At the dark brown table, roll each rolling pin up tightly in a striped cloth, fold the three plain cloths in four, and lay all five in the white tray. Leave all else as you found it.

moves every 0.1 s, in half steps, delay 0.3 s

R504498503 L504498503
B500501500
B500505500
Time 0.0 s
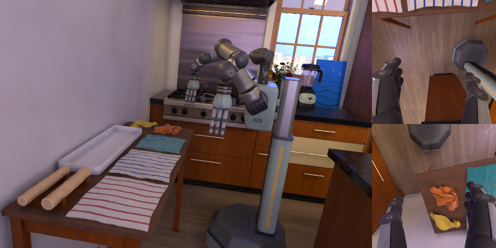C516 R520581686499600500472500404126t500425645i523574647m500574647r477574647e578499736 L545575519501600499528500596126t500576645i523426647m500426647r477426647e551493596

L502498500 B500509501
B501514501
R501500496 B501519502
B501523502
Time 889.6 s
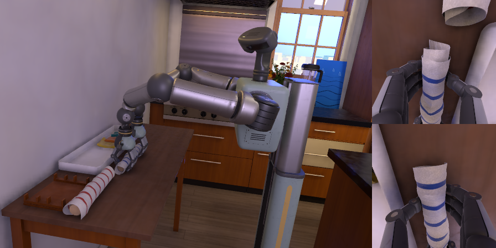C516 R448629569500600500599500486032t500473645i523523647m500523646r477523647e504527610 L442631526500600500401500514031t500527645i523477647m500478647r477478647e485530470

R500472500501500504500 L500472500501500504500
R498472500501500504500 L498472500501500504500
R494470497501500506500e505480495 L494470497499500506500
R488468498501500508500 L488470496501500508500
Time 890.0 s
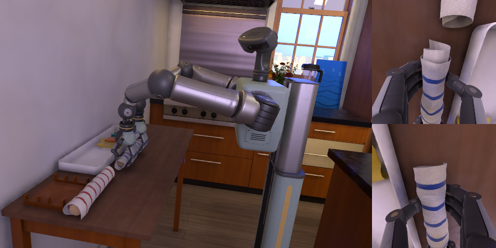C516 R448624569497600500599503486032t500473645i523523647m500523646r477523647e505524611 L442625526497600501401497514031t500527645i523477647m500478647r477478647e486527468

R484470498501500508500 L486472498501500508500e504484503
R490482499 L490482497e503488506
hold
R502498500 L502498500
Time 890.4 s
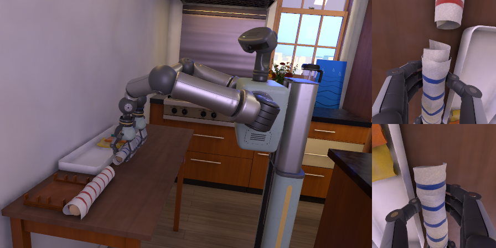C516 R445617569492600501599508486032t500473645i523523647m500523646r477523647e506519611 L440619526492600502401492514031t500527645i523477647m500478647r477478647e487523467

hold
R502496500 L502496500
R492490499499500504500 L492490499501500504500
R482486498501500508500 L482486498501500508500
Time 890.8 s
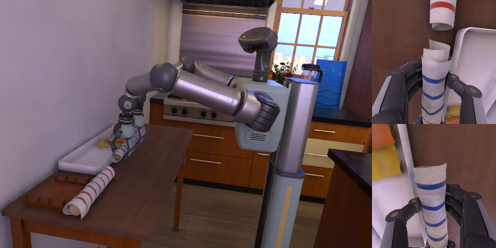C516 R444616568491600501599509486032t500473645i523523647m500523646r477523647e506519611 L439618525491600501401491514031t500527645i523477647m500478647r477478647e487522467

R476486497501500508500 L476486497501500508500
R474490499501500508500 L474490499501500508500
R470492500501500510500 L470492498501500510500
R468492500503500510500 L468492500501500510500
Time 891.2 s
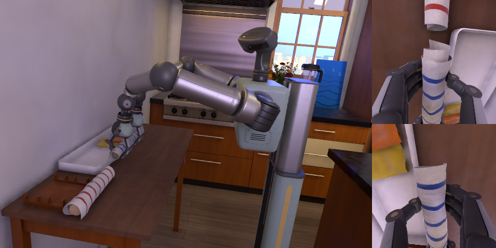C516 R440614568487599502598513486032t500473645i523523647m500523646r477523647e506519610 L435616525487599502402487514031t500527645i523477647m500478647r477478647e488521467

R468494500503500510500 L468494500501500508500
R464494501501500510500 L466494499503500510500
R462494501501500510500 L462494501503500510500
R462494501501500510500 L462496501501500510500
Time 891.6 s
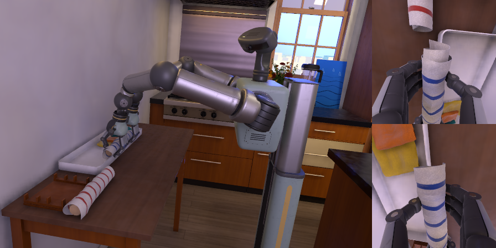C516 R433613568480598503597520486032t500474645i523523647m500523646r477523647e505519607 L427615525481598503403480514031t500527645i523477647m500478647r477478647e488522468

R463496503501500510500 L464498501501500510500
R464498501501500510500 L464498501501500510500
R464498501503500510500 L462498501501500510500
R461498503503500510500 L462498501503500510500
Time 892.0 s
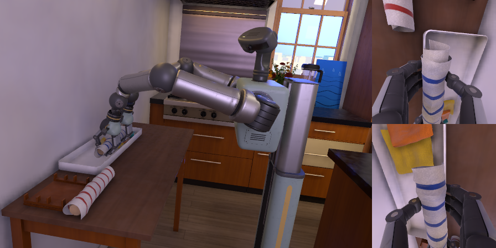C516 R423612568473596504595527486032t500474645i523523647m500523646r477523647e504521604 L418614526473596504405473514031t500527645i523477647m500478647r477478647e487523470

R459500503500500512500 L462500501503500510500
R459504503500500512500 L460504501501500510500
R459506503503500510500 L459506503501500510500
R459504503502500512500 L459506503502500512500
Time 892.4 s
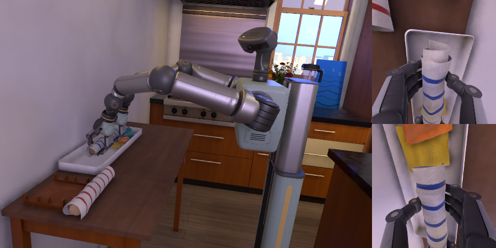C516 R414613569466594505593534487032t500474645i523523647m500523646r477523647e502524600 L409614526466594505407466513031t500527645i523477647m500478647r477478647e486526473

R462506501500500512500m500492498 L462506501503500510500
R466506501501500510500 L466508499501500510500
R473506502501500508500 L473506502501500508500
R480508501501500506500 L478508501501500506500
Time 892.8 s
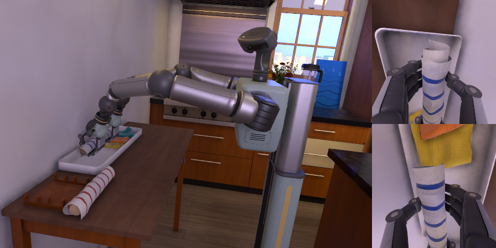C516 R404615569459591506590542487032t500474645i523523647m500523646r477523647e501529595 L399616527459591506410459513031t500527645i523477647m500478647r477478647e486530477

R484506502501500506500 L484508502501500506500
R488508502 L488508500
R490508501499500504500 L490508501499500504500
R490510501499500504500 L490510501
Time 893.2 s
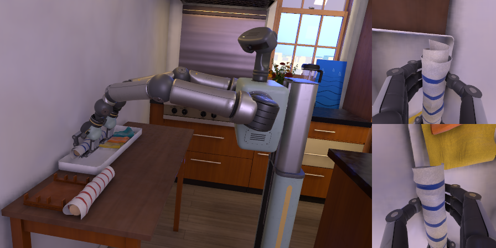C516 R398617570455589507588546487032t500474645i523523647m500523646r477523647e499533591 L393619527455589507412454513031t500527645i523477647m500478647r477478647e485534480

R492512501 L492512501500500502500
R494512501502500502500e496534483 L494512499502500502500
R498512500e496536483 L498512500
R502512500500500502500e500532488 L500512500500500502500
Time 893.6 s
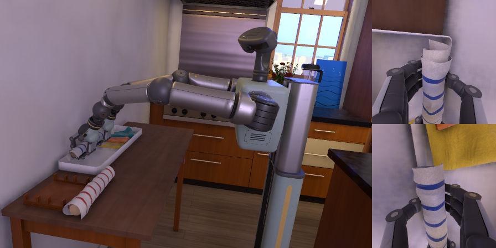C516 R395620570453588507587547487032t500474645i523523647m500523646r477523647e499537589 L390621527453588507413453513031t500526645i523477647m500478647r477478647e485537483

Re499520490 L502506500
R504500501
hold
hold
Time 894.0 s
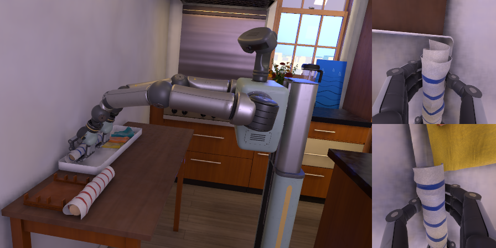C516 R394623570452588507587548488032t500474645i523523647m500523646r477523647e498542588 L389624527452588507413452513031t500526645i523477647m500478647r477478647e485539483

R506496501
R506496501
hold
L506494499
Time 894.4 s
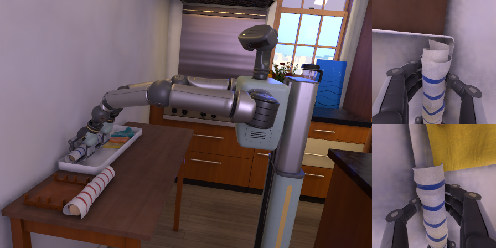C516 R394623570452587507587549488031t500474645i523523647m500523646r477523647e498542588 L389624527452587507413452512031t500526645i523477647m500478647r477478647e485538483

L506496499
hold
hold
R506502501 L504502501
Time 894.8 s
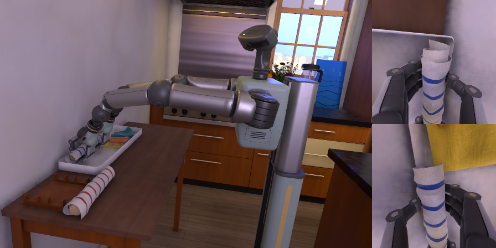C516 R394622570452587507587549488031t500474645i523523647m500523646r477523647e498542588 L389624527452587507413451512031t500526645i523477647m500478647r477478647e485538483

R504508501 L502508500
R504512501 L502512500
R506512501 L504512499
R506508501 L504510499
R506506501 L504506499
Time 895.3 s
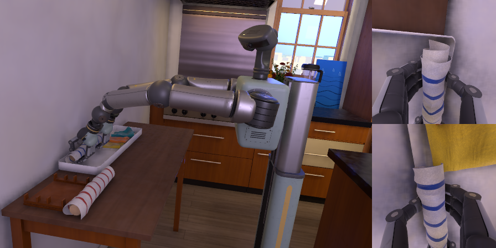C516 R394624570452587507587549488031t500474645i523523647m500523646r477523647e498543588 L389625528452587507413451512031t500526645i523477647m500478647r477478647e485540484

R506504501 L506502499
L506500501
R506498501 L504500501
hold
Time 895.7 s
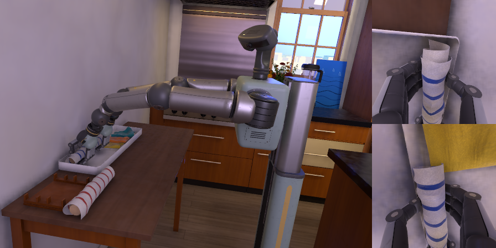C516 R394627570452587507587549488031t500474645i523523647m500523646r477523647e498544587 L389628527452587507413452513031t500526645i523477647m500478647r477478647e485541484

hold
L504496499
hold
hold
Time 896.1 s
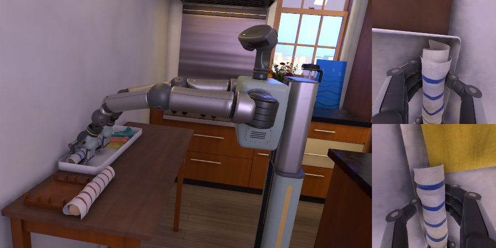C516 R394627570452587507587549488031t500474645i523523647m500523646r477523647e498544587 L389628528452587507413451513031t500526645i523477647m500478647r477478647e485541484

R508496501
hold
R508496503
hold
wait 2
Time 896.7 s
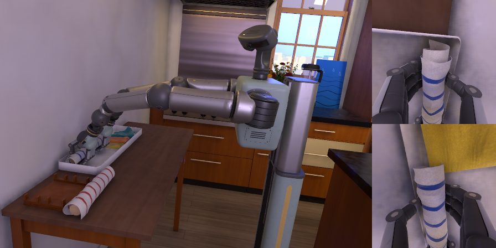C516 R394627570452587507587549488031t500474645i523523647m500523646r477523647e498544588 L389628528452587507413452513031t500526645i523477647m500478647r477478647e485541484

R508496501t500513496i500493498m500493498r500494498 L506496499t500486496i500507498m500507498r500507498
Rt500505498i500499499m500499499r500499499 L506494497t500494498i500501499m500501499r500501499
R510494499500500502500t500497500i500506500m500506500r500506500 L508492497500500502500t500503499i500494499m500494499r500493499
R512492500501500504500t500493500i500508500m500508500r500508500 L510492497501500504500t500506500i500492500m500492500r500491500
R512492502501500504500t500492500i500508500m500508500r500508500 L512492498501500504500t500508500i500492500m500492500r500492500
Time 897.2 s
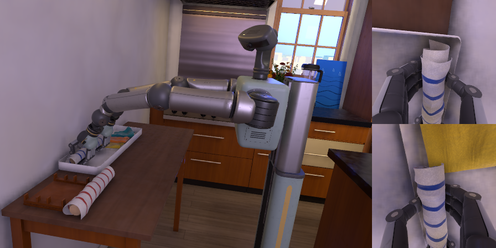C516 R394627570452587507586549487031t500474645i523523647m500523646r477523647e498544589 L389628528452587507414451513031t500526645i523477647m500477647r477478647e485541484

R512494500499500504500i500505500m500504500r500506500 L512494498499500504500i500494500m500495500
R510496499499500506500t500497500i500502500r500502500 L508494499501500506500t500503500i500498500m500498500r500498500
R508496501501500508500 L506494501501500510500
R508494501502500512500t500501500i500499500r500499500 L508494499502500514500i500501500
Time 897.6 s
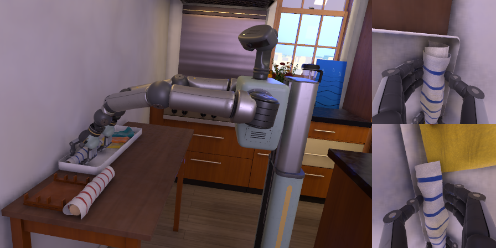C516 R396625570449586507585551488046t500468645i523531647m500531646r477531647e499541594 L391627527450586508415449513045t500532645i523469647m500469647r477469647e485538479

R508494499504500517500 L508494499502500516500
R508494499504500519500 L508492499504500517500i500501500
R508494499502498518500 L506492499504500517500
L504496499
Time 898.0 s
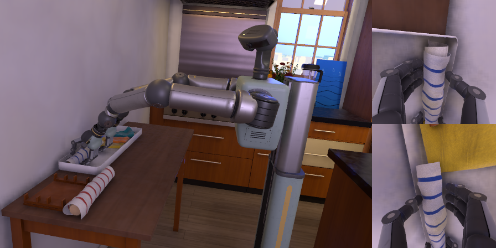C516 R397624570442581509580559489047t500467645i523531647m500531646r477531647e499539600 L391626527441581509420441512047t500533645i523468647m500468647r477469647e484537473

L504498501499500504500
hold
hold
hold
